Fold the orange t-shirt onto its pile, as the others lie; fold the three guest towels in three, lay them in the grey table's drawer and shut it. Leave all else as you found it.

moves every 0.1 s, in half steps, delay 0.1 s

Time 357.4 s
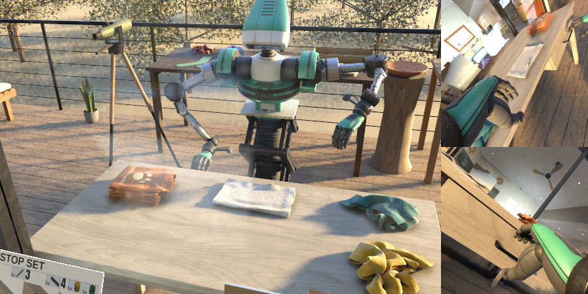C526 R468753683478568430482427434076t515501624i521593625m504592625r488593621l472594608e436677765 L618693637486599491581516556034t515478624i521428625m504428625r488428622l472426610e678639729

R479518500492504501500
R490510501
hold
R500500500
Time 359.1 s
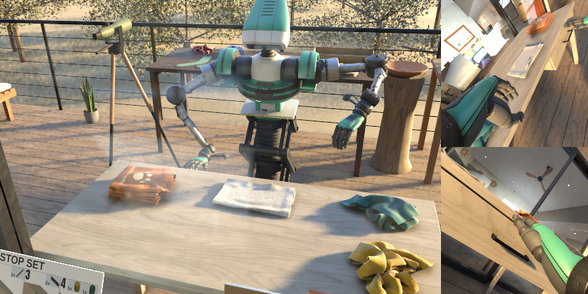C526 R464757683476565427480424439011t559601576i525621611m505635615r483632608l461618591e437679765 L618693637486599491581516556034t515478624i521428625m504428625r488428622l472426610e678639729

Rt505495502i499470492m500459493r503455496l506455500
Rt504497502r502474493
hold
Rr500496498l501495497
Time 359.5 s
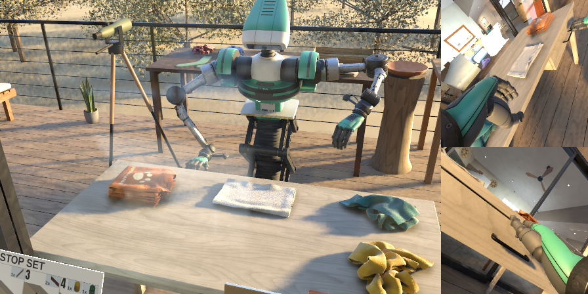C526 R464757683476565427480424439000t564596579i523582605m505586612r487583608l468574595e437679765 L618693637486599491581516556034t515478624i521428625m504428625r488428622l472426610e678639729

Rm500499500
R501500496498502501500l500498498
R498500488496502501500
R498502480494504502500
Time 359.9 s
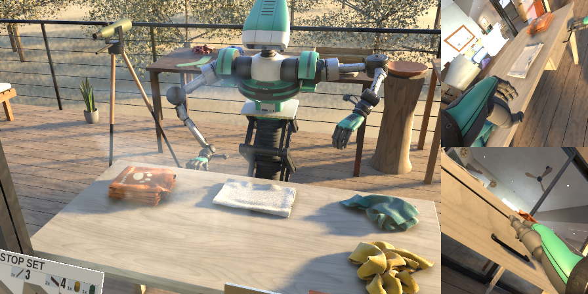C526 R464757682475563427480423440000t565596580i523581605m505584611r487579606l468569591e438680764 L618693637486599491581516556034t515478624i521428625m504428625r488428622l472426610e678639729

R496504476492504502500e514512477
R496506474492506502500
R496506474492506502500
R495508478492506502500
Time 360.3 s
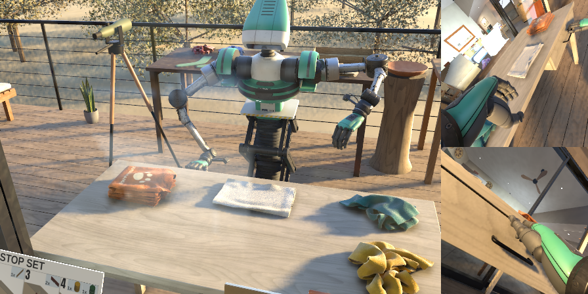C526 R463758676472559424479419445000t565596580i523581605m505584611r487579606l468568591e441683759 L618693637486599491581516556034t515478624i521428625m504428625r488428622l472426610e678639729

R496508480492504502500
R495514485496504501500
R496516487498502501500
R496514489
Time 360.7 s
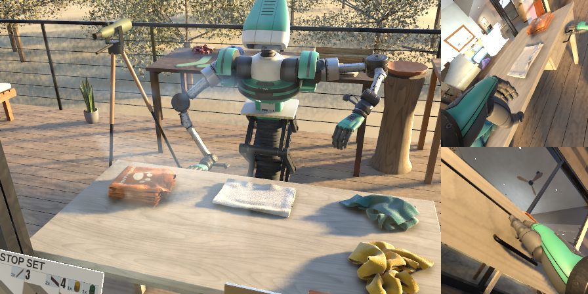C526 R462761673469556423479417448000t565596580i523581605m505584611r487579606l468568591e445687756 L618693637486599491581516556034t515478624i521428625m504428625r488428622l472426610e678639729

R498510492
hold
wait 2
R500502500
R500506500
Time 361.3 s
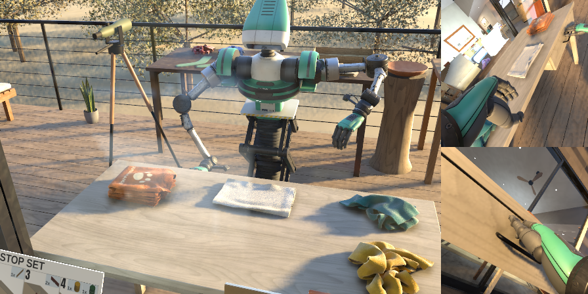C526 R462762672469556423479417448000t565596580i523581605m505584611r487579606l468568591e446688755 L618693637486599491581516556034t515478624i521428625m504428625r488428622l472426610e678639729

R500508500
R500508500
R500510500
R501512502
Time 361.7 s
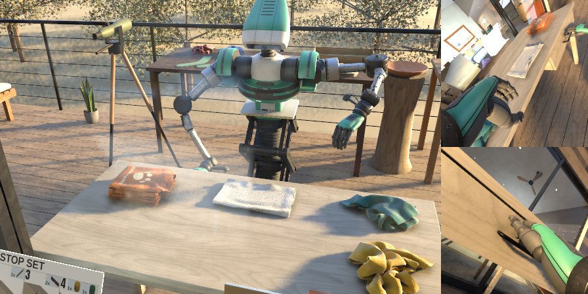C526 R462764672469556423479417448000t565596580i523581605m505584611r487579606l468568591e447689755 L618693637486599491581516556034t515478624i521428625m504428625r488428622l472426610e678639729

R501512502
R500510500
R500510500
R500512500
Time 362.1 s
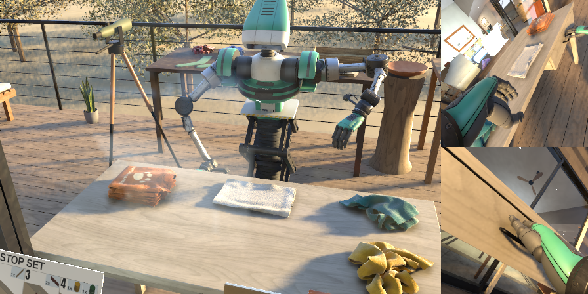C526 R462766672469556423479417449000t565596580i523581605m505584611r487579606l468569590e448691755 L618693638486599491581516556034t515478624i521428625m504428625r488428622l472426610e678639729

R499514498
R499514498502500499500r500499499l500500501
R499498498r500498499
Rl501499502
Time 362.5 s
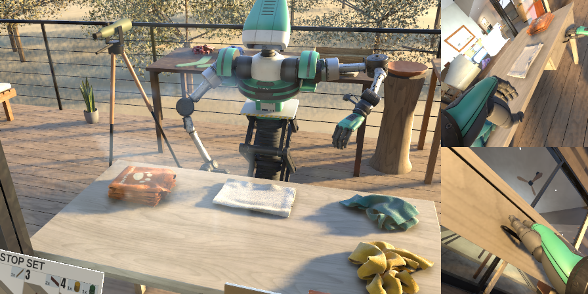C526 R462767672468555423479417449000t565596580i523581605m505584611r487581606l468569590e449692755 L618693638486599491581516556034t515478624i521428625m504428625r488428622l472426610e678639729

Rr500497499
Rr500497499
Rl500501502
hold
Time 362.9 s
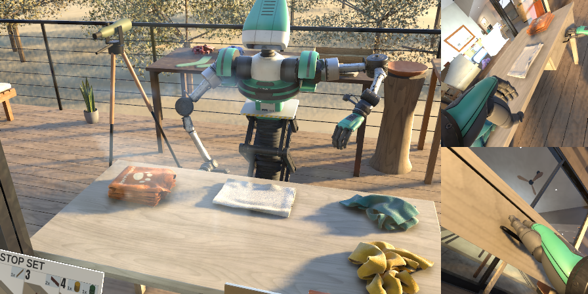C526 R462767672468556423479417448000t565596580i523581605m505584611r487579606l469567591e448691755 L618693638486599491581516556034t515478624i521428625m504428625r488428622l472426610e678639729

Ri499494504r500508499l498494503
Rr501502503
Ri499494503r502494504l498494503
Ri499493503r501494504l499494502
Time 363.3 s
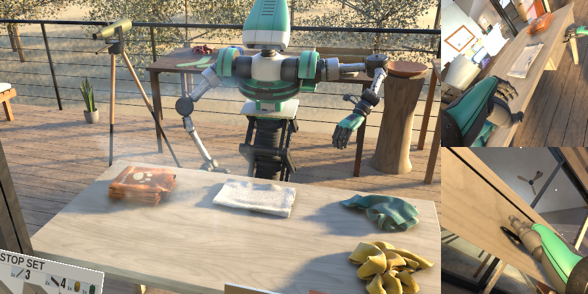C526 R462767672468556423479417448000t565596580i523576608m505584611r487583608l467562593e448691755 L618693638486599491581516556034t515478624i521428625m504428625r488428622l472426610e678639729

Ri499493503r500496504l499494502
Ri499493503r499501503l500494502
Ri499493502r499502503l500494502
Ri500493502r500504503l502494502
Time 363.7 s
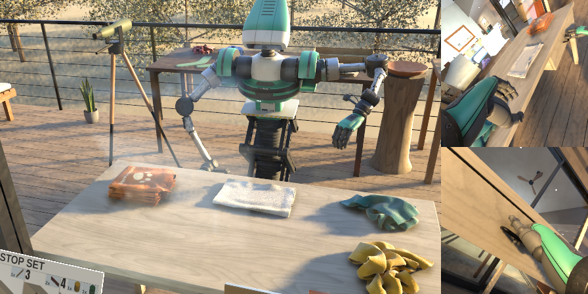C526 R462767672468556423479417448000t565596580i521566612m505584611r487578613l466555596e448691755 L618693638486599491581516556034t515478624i521428625m504428625r488428622l472426610e678639729

Ri500493502l503495501
Ri500495502l504495501
Ri499493501l504495500
Ri499493501l504494499
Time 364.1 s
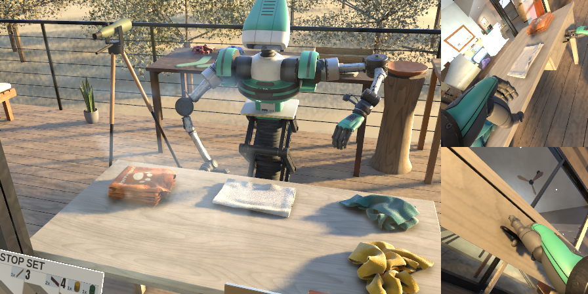C526 R462767672469556423479417448000t565596580i521560615m505584611r488582615l470548598e448691755 L618693637486599491581516556034t515478624i521428625m504428625r488428622l472426610e678639729

Ri499493501l503492496
R501504502i500495501l503491494
R501508504i500499502l503492493
R501512504i501504503
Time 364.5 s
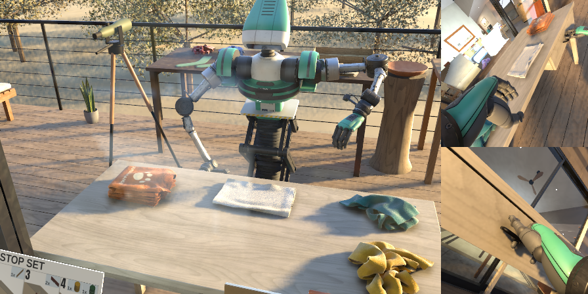C526 R462767671469556423479417448000t565596580i520559619m505584611r488582615l474539593e448691755 L618693637486599491581516556034t515478624i521428625m504428625r488428622l472426610e678639729

R501514504i501509504
R501516504i502511503
R501514504i501511503
R501512502i500507502
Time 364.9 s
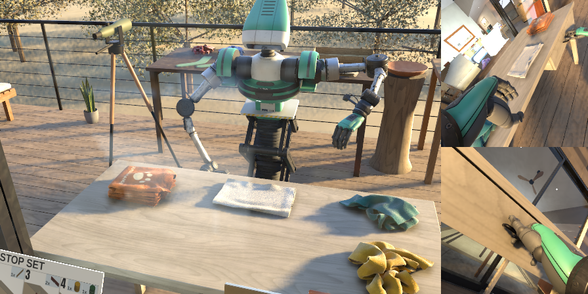C526 R462769672469556423479417448000t565596580i522574624m505584611r488582615l475535589e450693754 L618693637486599491581516556034t515478624i521428625m504428625r488428622l472426610e678639729

Ri499501502
Ri498496502
R498500501i498493501
Ri498492501
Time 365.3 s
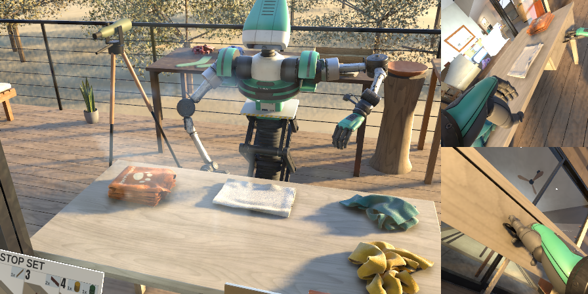C526 R462769671469556423479417448000t565596580i521572624m505584611r488582615l475535589e450693754 L618693638486599491581516556034t515478624i521428625m504428625r488428622l472426610e678639729

Ri498493501
Ri499495501
Ri500499502
Ri502503502
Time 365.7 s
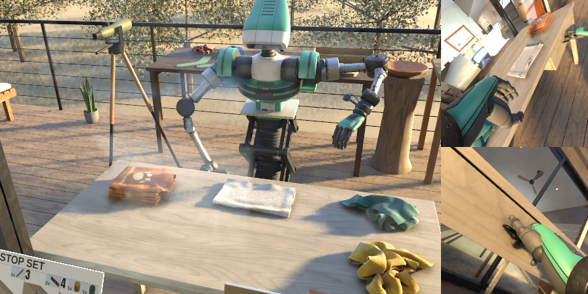C526 R462768671469556423479417448000t565596580i520569625m505583611r488582615l475535589e449692754 L618693638486599491581516556034t515478624i521428625m504428625r488428622l472426610e678639729

R498510507i503507502
R501508508i503511501
R504506511i502514501
R505504515i501514501
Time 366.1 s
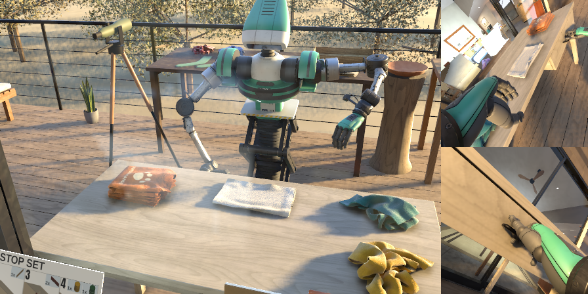C526 R462769672469557424478418447000t565596580i523573625m505584611r488582615l475535589e449692755 L618693637486599491581516556034t515478624i521428625m504428625r488428622l472426610e678639729

R506500519i498512501
R507500523i496506501
R508502525i495494501
R509502529r499499500
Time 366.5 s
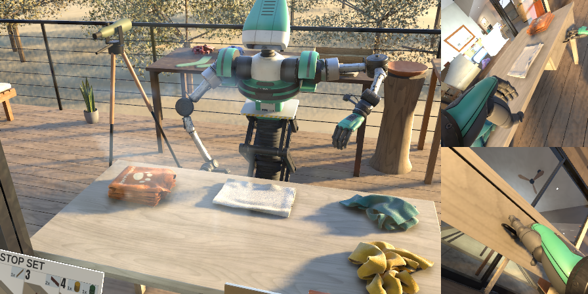C526 R463769674469557424478418447000t565596580i520589626m505585612r488583616l475535589e448692756 L618693637486599491581516556034t515478624i521428625m504428625r488428622l472426610e678639729

R512502538i497491501r499497500
R514504544i497492501r499495499
R513504548i497493501r500494499
R514504550r501493498
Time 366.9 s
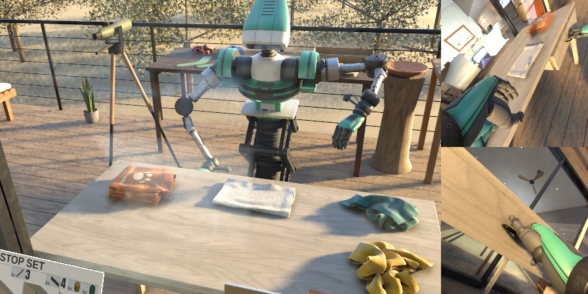C526 R465768679469557424479418447000t565596580i517589626m504585612r486583616l475535589e448692758 L618693637486599491581516556034t515478624i521428625m504428625r488428622l472426610e678639729

R514504550r502492497
R514506550e501506510
R515506552i499493500r502493497
R515506552
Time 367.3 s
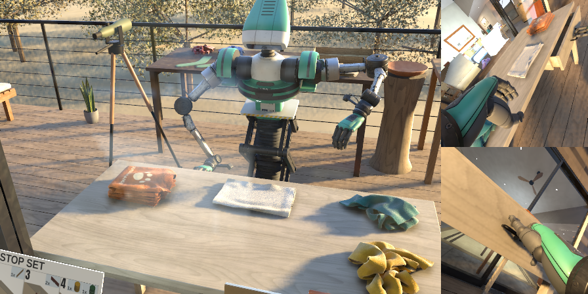C526 R467768687470557423479418447000t565596580i517588627m505585612r487581615l475535589e446692761 L618693637486599491581516556034t515478624i521428625m504428625r488428622l472426610e678639729

R515506554r501494498
R515506554m499499499r501495499e503514528
R515506552r500496500e504514532
R515506552r499496501
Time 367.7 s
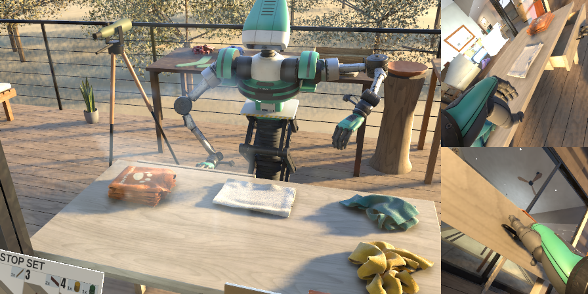C526 R470768696470557424479418447000t565596580i517588626m504585612r488582615l475535589e446693766 L618693637486599491581516556034t515478624i521428625m504428625r488428622l472426610e678639729

R515506552r499496501
R515506552i498493501r499496500
R515506552i499493501m500498499r500495499
R515506552r500495498e505512528
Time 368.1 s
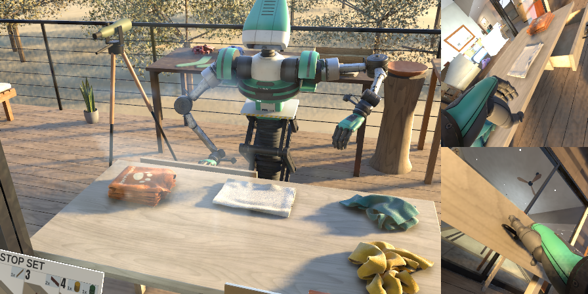C526 R473768704469557424479418447000t565596580i516589626m504586612r486582617l475535589e446694770 L618693637486599491581516556034t515478624i521428625m504428625r488428622l472426610e678639729

R515506552r501494497e506512532
R514506550r502495497
R513506546i496494500m501499499r502494497
R512506543r502493498
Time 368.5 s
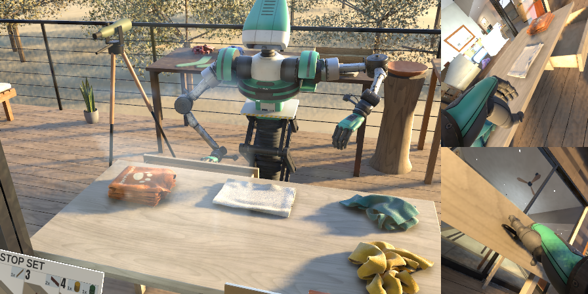C526 R475768710469557423479418447000t565596580i516589626m504586612r487583615l475535589e446694774 L618693637486599491581516556034t515478624i521428625m504428625r488428622l472426610e678639729

R510506539e507512521
R509506535m501498499r501492499e507512523
R508506531i498493501e508510518
R506504525r499491500
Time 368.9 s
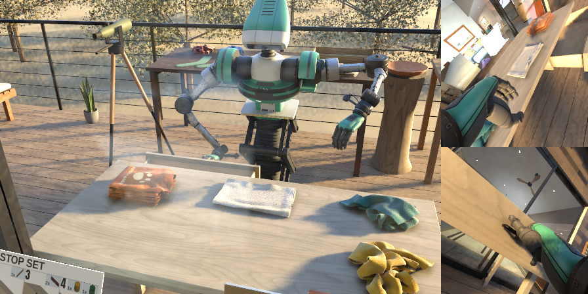C526 R477768715469557423479418447000t565596580i514590626m504586612r488582615l475535589e446695778 L618693637486599491581516556034t515478624i521428625m504428625r488428622l472426610e678639729

R505504522i499493501r499491500
Rr499491500
Rm500499499r500492499
Rr500493498
Rr501494497
R503506516r501496497
R504506520r501496497
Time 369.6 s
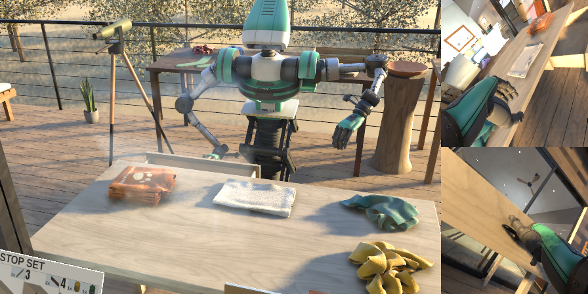C526 R477768716469557424479418447000t565596580i514589626m504585612r487581616l475535589e446695778 L618693637486599491581516556034t515478624i521428625m504428625r488428622l472426610e678639729

R506506525r501496497
R507506527i499493501r501496498
R506506525r501495499
R506506525r501494500
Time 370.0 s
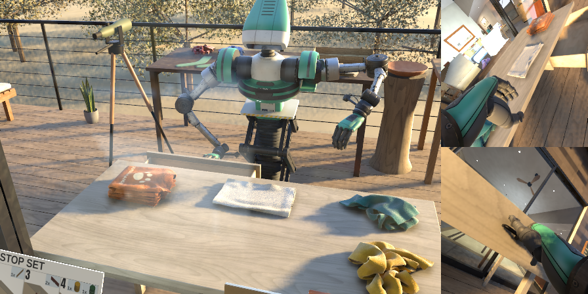C526 R478768719470557423479418447000t565596580i514590626m504586612r488583615l475535589e446696779 L618693637486599491581516556034t515478624i521428625m504428625r488428622l472426610e678639729

R506506525r500493500
R506506525r500492500
R506506525i500492501r500492500
R506508525r500492499
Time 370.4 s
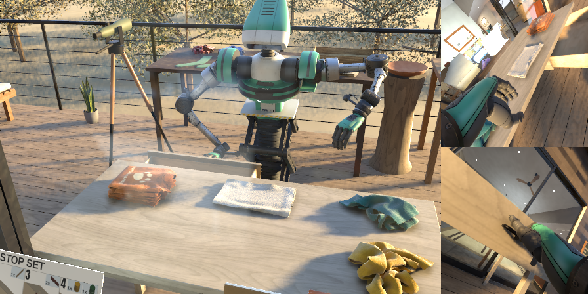C526 R478768720469557424479418447000t565596580i514589626m504586612r487582616l475535589e447696780 L618693637486599491581516556034t515478624i521428625m504428625r488428622l472426610e678639729

R506508525m500498499e509510516
R506508525i498494501m501498499r500492497e508510518
R506508525r500493497e509510516
R506508525r500494497
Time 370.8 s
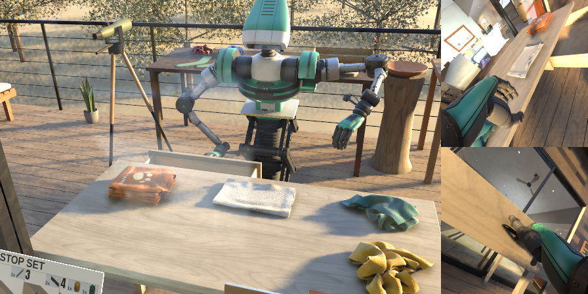C526 R479768723469557424479418447000t565596580i514590626m504586612r487582616l475535589e447696783 L618693637486599491581516556034t515478624i521428625m504428625r488428622l472426610e678639729

R504508526
R506508525r501494497
R506508525r501494498
R506508525r502493498
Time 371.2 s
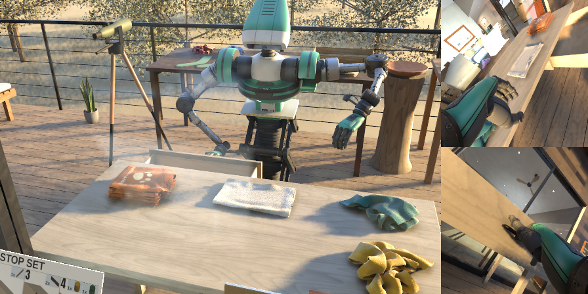C526 R480768725470557423479418447000t565596580i514590626m504586612r487582615l475535589e447696784 L618693637486599491581516556034t515478624i521428625m504428625r488428622l472426610e678639729

R506508525r501493499
R505508523r501492499e511510515
R505508523e512510517
R506508525r500492499e511510515
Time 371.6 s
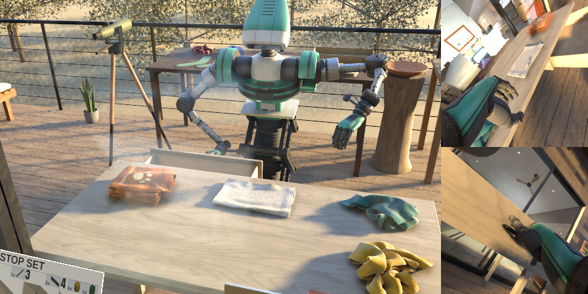C526 R481768728470557423479418447000t565596580i514590626m504586612r488582616l475535589e448697785 L618693637486599491581516556034t515478624i521428625m504428625r488428622l472426610e678639729

R506510525r500491499e511512513
R506510525e511512513
R506508525e510510512
R506510525r501491498e512510511
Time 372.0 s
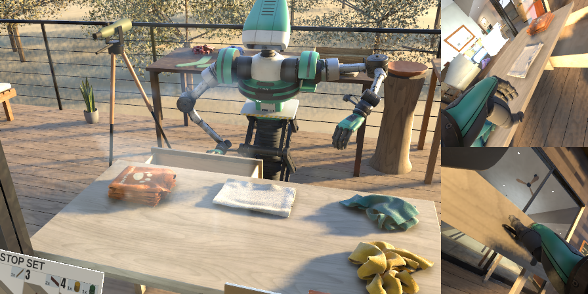C526 R481768730470557423479418447000t565596580i514590626m504586612r487582616l475535589e448697788 L618693637486599491581516556034t515478624i521428625m504428625r488428622l472426610e678639729

R506510525r501492497e513510513
R506510525e513510513
R506510525e513510513
R505510523e512510511
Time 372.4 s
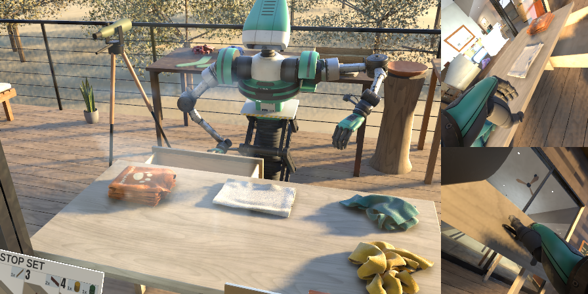C526 R482768733470557423479418447000t565596580i514590626m504586612r487582616l475535589e449697790 L618693637486599491581516556034t515478624i521428625m504428625r488428622l472426610e678639729

R506510525e512510511
R506510525e513510513
R506510525e513510513
R505510523e513510513
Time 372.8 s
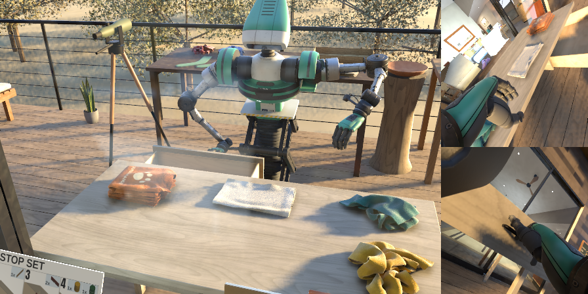C526 R483768735470557423479418447000t565596580i514590626m504586612r487582616l475535589e449697792 L618693637486599491581516556034t515478624i521428625m504428625r488428622l472426610e678639729

R505510523r500491498e513510513
R506510525
R506510525
R506510525r501490498
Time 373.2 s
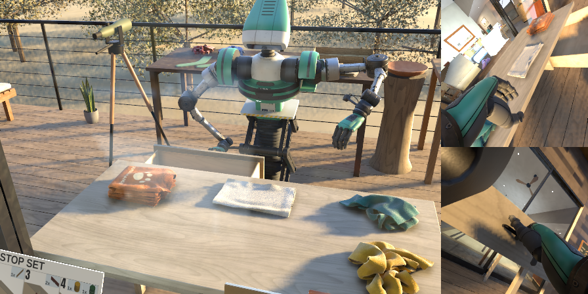C526 R484768737470557423479418447000t565596580i514590626m504586612r487582616l475535589e450697794 L618693637486599491581516556034t515478624i521428625m504428625r488428622l472426610e678639729

R506510525
R506510525
R505510523r501490498
R505510523
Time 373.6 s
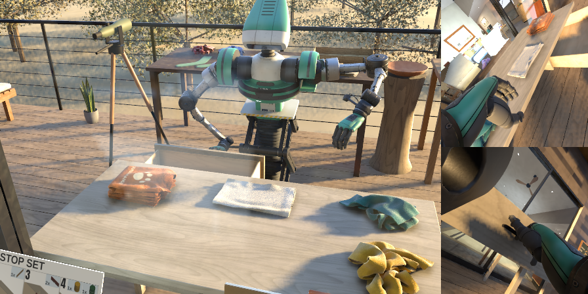C526 R485768740470557423479418447000t565596580i514590626m504586612r487582616l475535589e450698795 L618693637486599491581516556034t515478624i521428625m504428625r488428622l472426610e678639729

R505512523e515510514
R506512525e516510518
R506512525e516510516
R505512523e514510512
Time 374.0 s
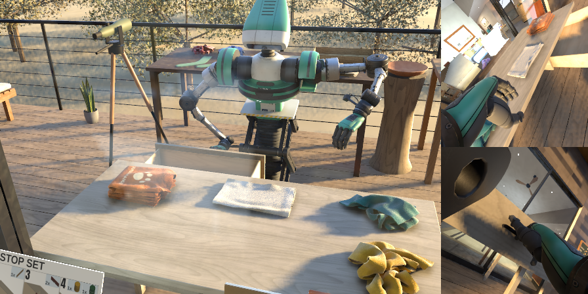C526 R485768742470556423479417447000t565596580i514590626m504586612r487582616l475535589e451698797 L618693637486599491581516556034t515478624i521428625m504428625r488428622l472426610e678639729

hold
hold
hold
R501506510
R501500508
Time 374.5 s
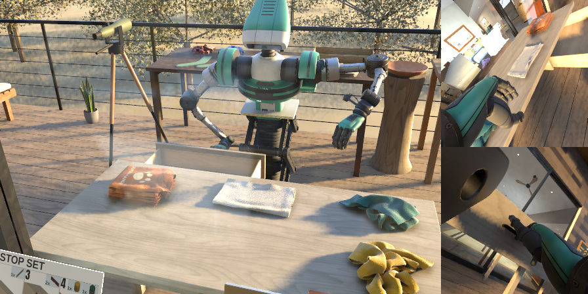C526 R486768743470557423479417447000t565596580i514590626m504586612r487582616l475535589e451698798 L618693637486599491581516556034t515478624i521428625m504428625r488428622l472426610e678639729

R500492506r501490497
R499482504m501499499r501492497
R499474504i498497500r500495497
R502468506i498499500r499500498
